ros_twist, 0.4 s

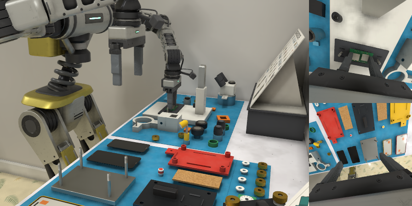R 380 -300 1037, 0 0 -100, 0 -100 0, 110. L 318 263 788, 0 1 -100, 1 -100 -1, 45. Base. Camera 723 -1021 1211, -34 89 -30, 93 36 1

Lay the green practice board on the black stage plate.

right_twist: {linear: {x: 0.000, y: 0.000, z: 0.000}, angular: {x: 0.00, y: 0.00, z: 0.00}}
right_gripper: {position: 0.110}
left_twist: {linear: {x: 0.000, y: 0.000, z: -0.007}, angular: {x: 0.00, y: 0.00, z: 0.00}}
left_gripper: {position: 0.039}
cmd_vel: {linear: {x: 0.000, y: 0.000}, angular: {z: 0.000}}
